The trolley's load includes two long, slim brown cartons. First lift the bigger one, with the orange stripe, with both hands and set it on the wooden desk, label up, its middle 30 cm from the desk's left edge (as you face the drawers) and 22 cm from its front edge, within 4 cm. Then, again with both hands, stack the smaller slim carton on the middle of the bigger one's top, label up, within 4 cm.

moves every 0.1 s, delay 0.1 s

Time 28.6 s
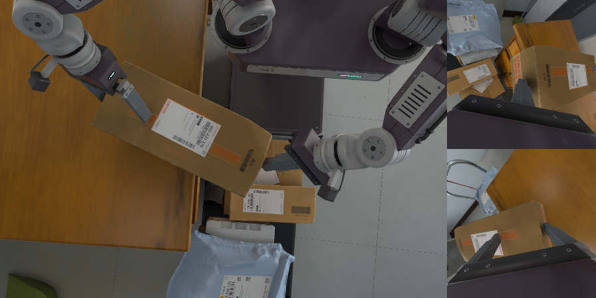C586 R445687286522591465418537544110e489610332 L519699255439579493438457565000e590612308

R460501512499508497500 L442498500499509503500
R462501512499507498500 L443497500499508503500
R464500511499507498500 L445497501500507503500
R466500510499507498500 L448498502500507504500
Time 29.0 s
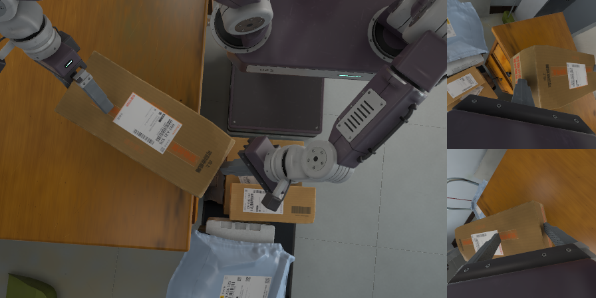C586 R425688292519591463423537552110e476615332 L496700253438579500445457572000e578620300

R470501509499506498500 L452499502500507504500
R473502508498505498500 L456499502500506503500
R475503506498505498500 L459500503500505503500
R477505505498505498500 L462502504500504503500
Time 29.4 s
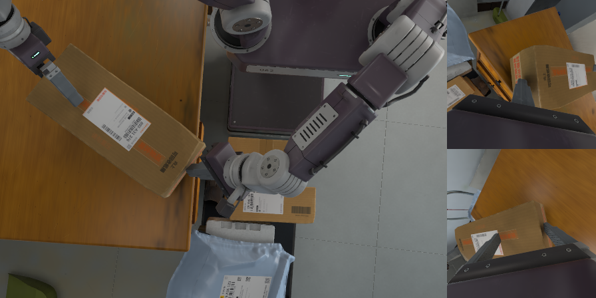C586 R410690296516591462427537557110e464623332 L478701252438578505451457576000e566631294

R482509504 L468507504500503503500
R488513502498502499500 L474511504500503503500
R494515500 L482512504
R500513499 L489511505
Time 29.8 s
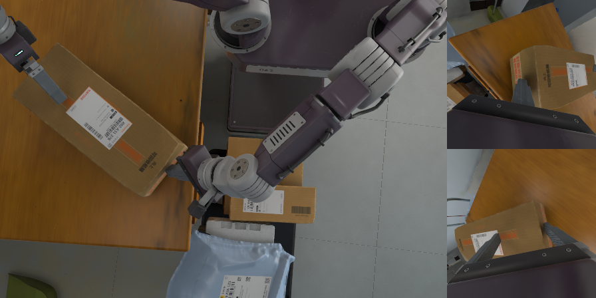C586 R401695299514591461429537560110e456631333 L467707252438578507454457578000e557643290

R504509498 L494507505
R506505498 L496503505
R506502497499501497500
hold
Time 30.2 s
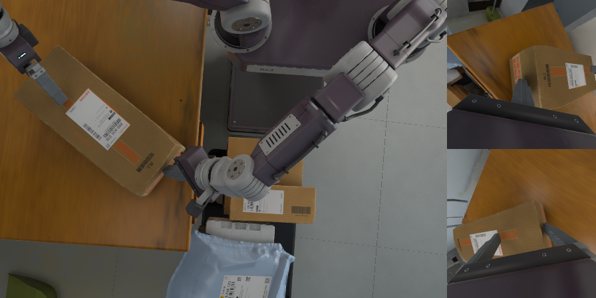C586 R400699299513591461429536560110e455632333 L466709252437577506455456578000e556646290

hold
R504501500 L500503503
R501501502 L503502501
R497500504 L506501498
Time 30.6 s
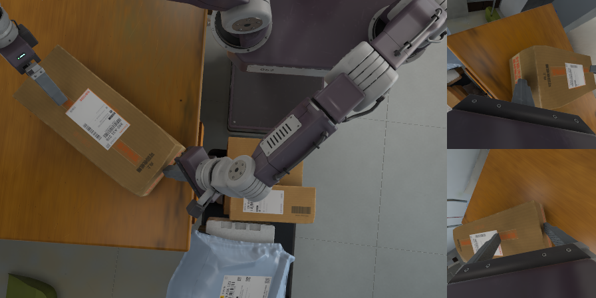C586 R400699299514591461429537560110e454633333 L466709252436577507455456578000e556646290

R494497507 L509498495
R494491510 L513491494
R495484510 L516487495
R501478507 L517489494
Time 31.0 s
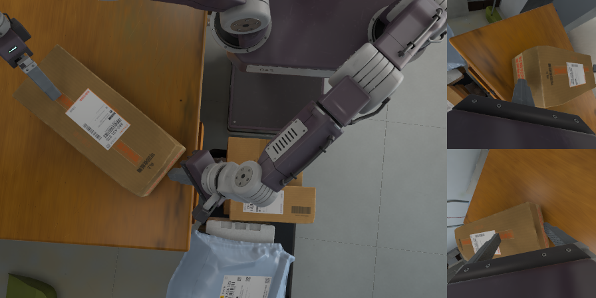C586 R397697302516590460430539560110e451638335 L470708250436577508456456578000e558645289

R509475503501499501500 L518495493500499500500
R523474499504498501500 L524503491499498500500
R538476496507498501500 L530508491499498500500
R549481494509498502500 L533513492499497501500
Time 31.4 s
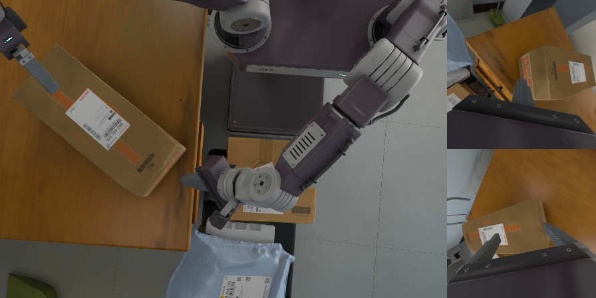C586 R403687303515592463429536561110e454634335 L478707246436577506454456577000e563639288

R554488493509499502500 L532516493499497501500
R555496492509499501500 L530519494499497500500
R555500490509499500500 L528520494499497500500
R554504489509500500500 L528521495499497500500
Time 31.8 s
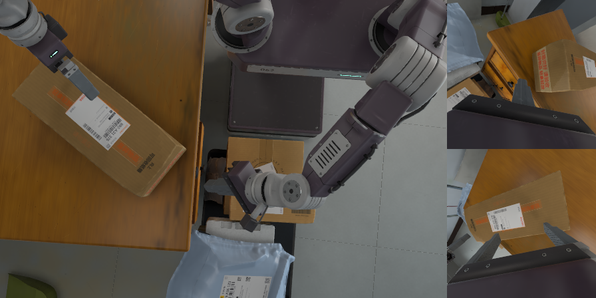C586 R425684299513596476427526564110e475616332 L491715243435576502452456576000e569634287

R554506488508501500500 L528522496500497500500
R554508487507501500500 L528522496500497500500
R554510486507501500500 L528522496499497500500
R553513485506501500500 L527522496499498500500
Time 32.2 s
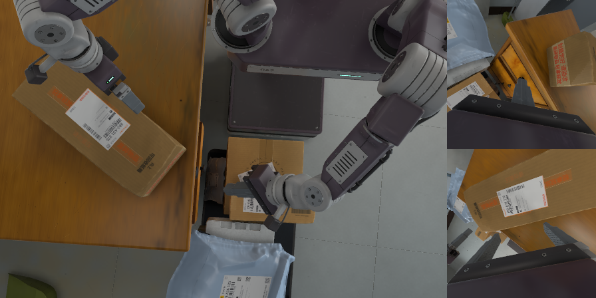C586 R447687293511599487428517567110e493609331 L503724241434575499449456574000e573634285

R551516484505501500500 L527523496499498500500
R550518483504501499500 L527523496499497500500
R549520481503501499500 L527522496499497500500
R548522480502500499500 L528522496499497500500
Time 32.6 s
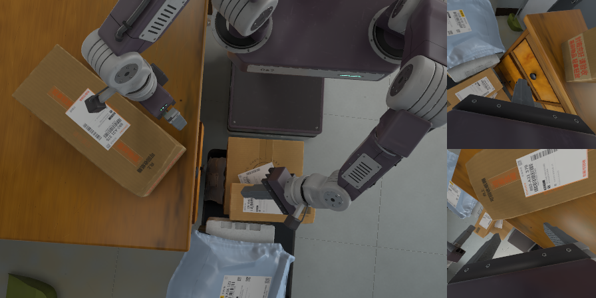C586 R468694286510599495429511570110e503607333 L514734239434575496446457573000e577636281

R546524479501500499500 L528522496499497500500
R544527477 L528521496499496500500
R542529475 L529521496498496500500
R539531473498499498500 L529521495498496499500
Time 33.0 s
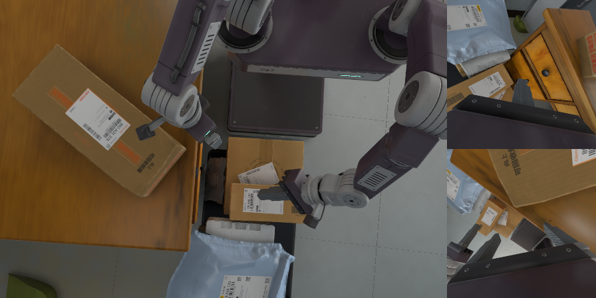C586 R487705277510599497429509570110e505607330 L526744237434575491443458570000e582639276

R537533472497498498500 L529521495498496499500
R533536471496497498500 L529520495497495499500
R531537469494497498500 L529520496497495499500
R527539468493496498500 L529520495497495498500
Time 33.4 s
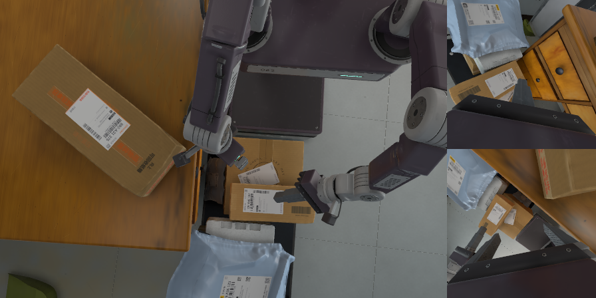C586 R501720264512599495427512567110e504610317 L538753234435575484438461568000e588644272

R523540468492495497500 L530520495497495498500
R519541466491493497500 L530520495497494499500
R516541466491493497500 L530520496496494499500
R513538469491493497500 L529520496496493498500
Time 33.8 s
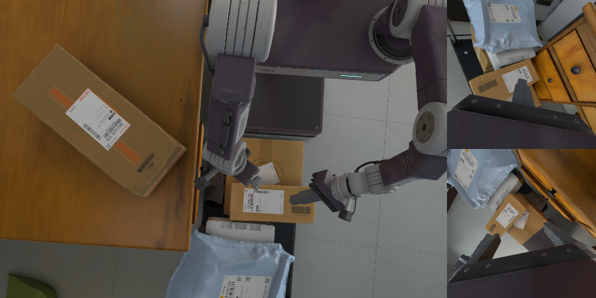C586 R510737251516598487422521559110e504618300 L550762232438575476433464565000e594649268

R509534473491493498500 L529520496496493498500
R505530476492493498500 L529520496496493498500
R503528477492494498500 L529521496496493498500
R503527478492494498500 L528522496496493498500
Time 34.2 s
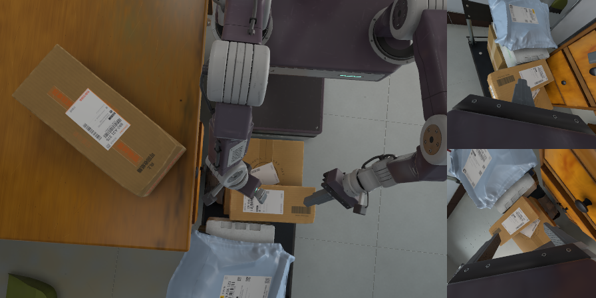C586 R514752240521595479417529548110e504630287 L563770230442574466426470560000e601656265

R502529478493493499500 L527522496496494498500
R500533476492491498500 L527524497496494498500
R499537475491491498500 L524525497496493499500
R499535478492492498500 L518522498497494499500
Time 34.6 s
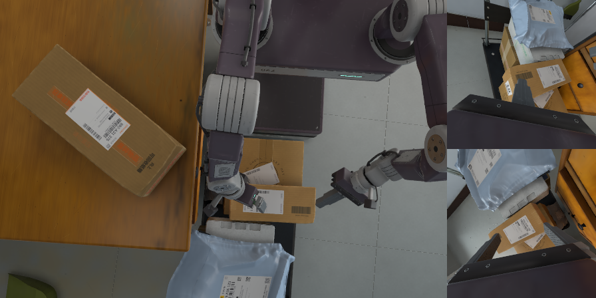C586 R515765230526592472413535535110e501642278 L574781228447573457420474554000e609666262

R498531483494494499500 L512518499498496499500
R498522489495496500500 L507513500498498499500
R499514495497498500500 L503508501
R499506498 L501503501
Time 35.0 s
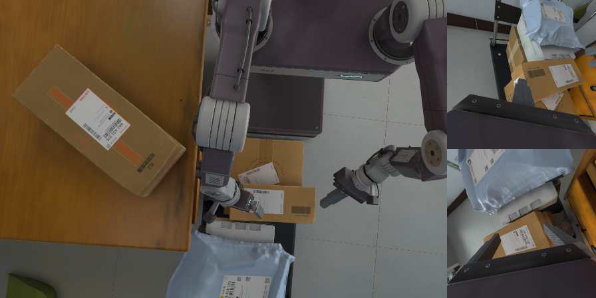C586 R514777224530590468411539525110e498656272 L579788227450572452417477551000e612675262

hold
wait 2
R500500501
hold
hold
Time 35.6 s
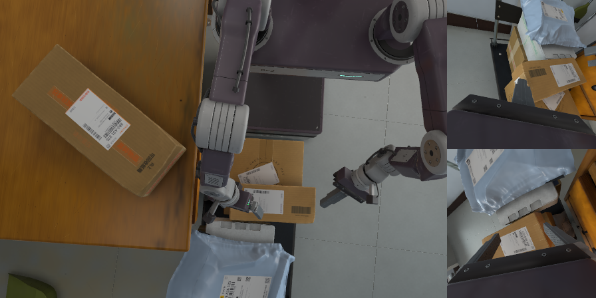C586 R514778224530590467411539525110e498658272 L579789227450572452417477551000e612676262

hold
R500506501 L500505501
R500513501 L500512501
R500519500 L500519500
R501522501 L500523500
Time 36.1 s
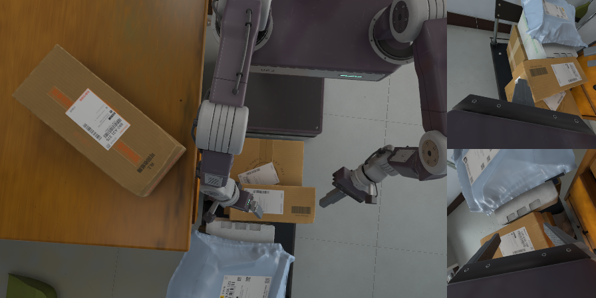C586 R514781224530590467411539525110e498661271 L579791227450572452417477551000e612678262

R501521501 L500522501
R501517500 L499517501
R504511500 L496510501
R506505501 L494505501
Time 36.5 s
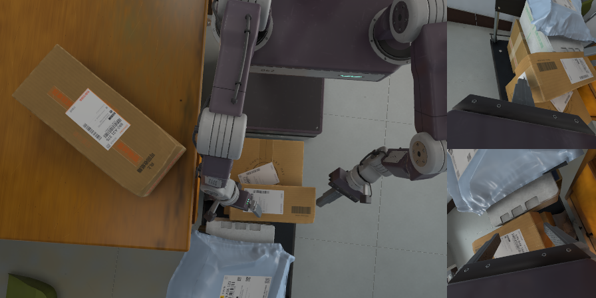C586 R514790224530590467411539525110e498669269 L578800227450572452417477551000e612687262

R507501500 L493502501
R507499500 L493500501
R507499500 L493499501
R508498500 L493498501
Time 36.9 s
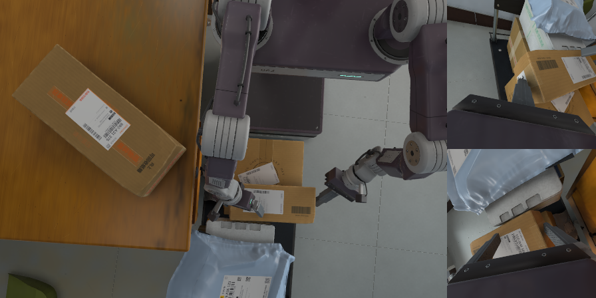C586 R516791224529590467411538525110e500671269 L576802227451573452417477551000e610689262

R507494500 L494495501
R507489500 L495490501
R506483501 L495482501
R506477501 L495476501
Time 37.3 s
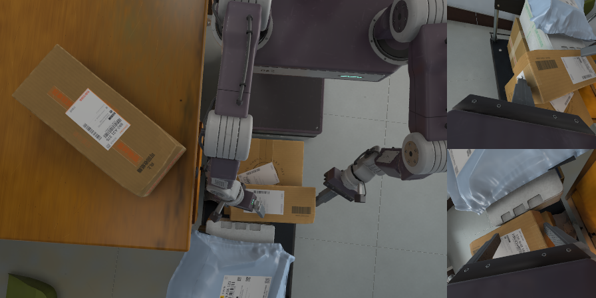C586 R517790224528590467410536525110e501669269 L576801227452573452416477550000e609687262

R506470501 L495470500
R506468501 L495468501
R506478501 L495478501
L495490501
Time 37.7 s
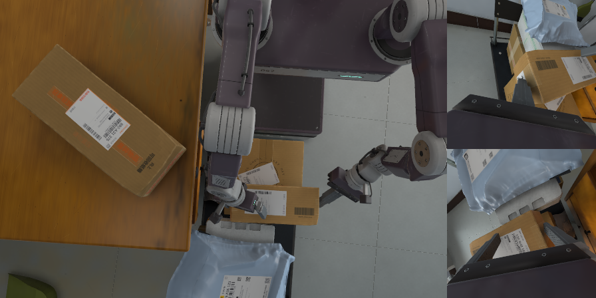C586 R517779224528590467410536525110e501659271 L576790227452573452416478550000e609676261

hold
hold
hold
R506493501 L494493501
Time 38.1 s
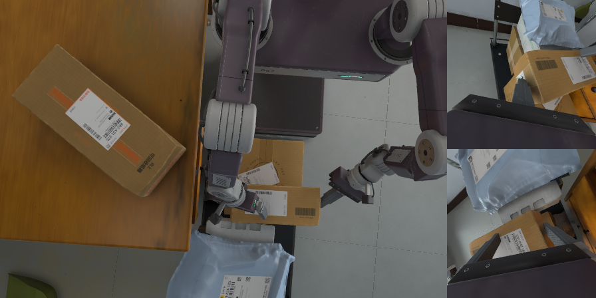C586 R517777224528590467410536525110e501657272 L576788227452573452416478550000e609674261

R506486501 L494487501
R507476501 L494476501
R507467501 L494467501
R507458501 L494458501
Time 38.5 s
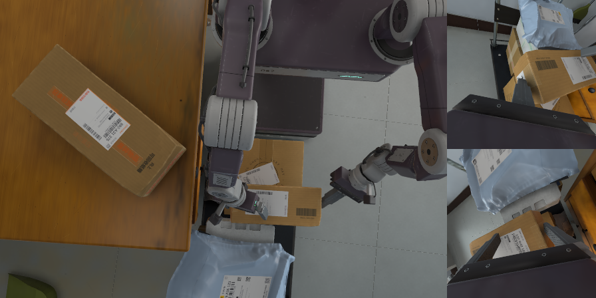C586 R517772224527590467410536525110e502653273 L576783227452573452416478550000e608669262

R507454501 L494453501
R507452501 L494451500
R507452501 L494451501
R507452501 L494451501
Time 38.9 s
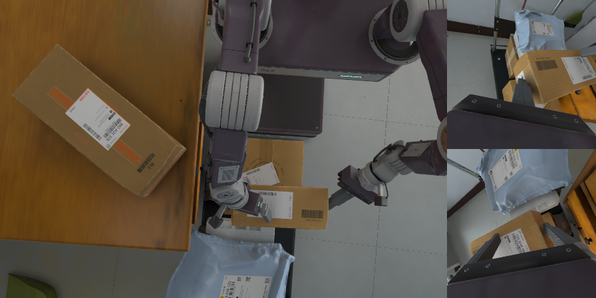C586 R517754224527590467410536525110e503639280 L576765228452574452416478549000e608652266

R507452501 L494451501
R507451501 L494451500
R507450501 L494450500
R506451501 L494450501
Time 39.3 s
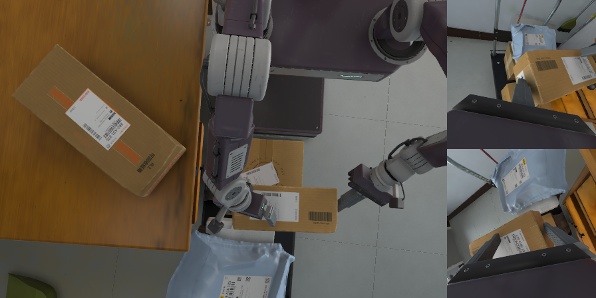C586 R517735224527590467410536524110e504627290 L576746228452574452416478549000e607634277

R506452502 L494451501
R506453501 L494453501
R506455501 L494454501
R506458501 L493457501
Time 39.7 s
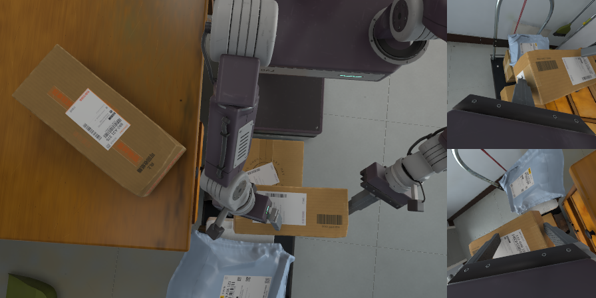C586 R517715224527590467410536524110e505619300 L576726228452574452416478549000e606620291

R506460502 L493459501
R505461502 L493460501
R504460502 L492459501500503502500
R503460502500502496500 L490459502
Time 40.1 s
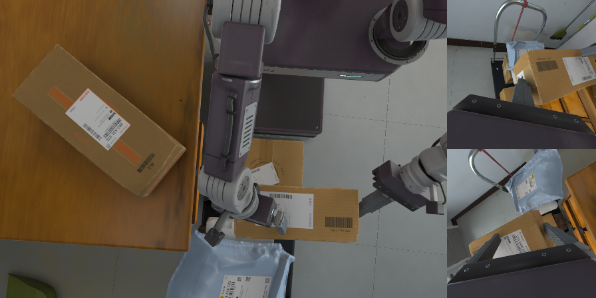C586 R517699224527590467410536524110e506615306 L576709228452573452416478549000e605612304

R501459503 L489458503
R497456506 L485456504499503502500
R492455509500502497500 L480454505499504502500
R484455513499504497500 L472454508500506502500
